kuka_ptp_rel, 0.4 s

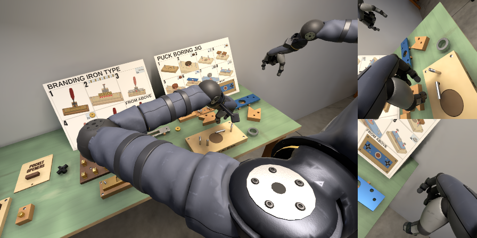R joints 105 79 -107 107 74 -55 31, 537 -400 1032, 0 0 -100, 100 5 0, 47, tips 15 5 124, 15 89 126, 6 44 74, -10 40 66, -22 39 60. L joints 82 33 -92 120 65 -50 4, 433 -22 979, 24 0 -97, -10 99 -2, 12, tips 15 -28 124, 15 -65 126, 6 -43 75, -10 -41 66, -21 -39 60. Torso joints 725. Base. Camera 45 340 1454, 68 -30 -67, -48 -88 -9

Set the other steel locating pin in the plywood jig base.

R: PTP_REL {A1 -0.18, A2 -0.01, A3 -0.12, A4 -0.02, A5 -0.17, A6 0.26, A7 0.10}
R: GRIP(46.4)
L: PTP_REL {A1 1.03, A2 1.53, A3 -1.97, A4 -3.26, A5 14.60, A6 5.84, A7 -27.10}
SET_torso({t1 1.8})
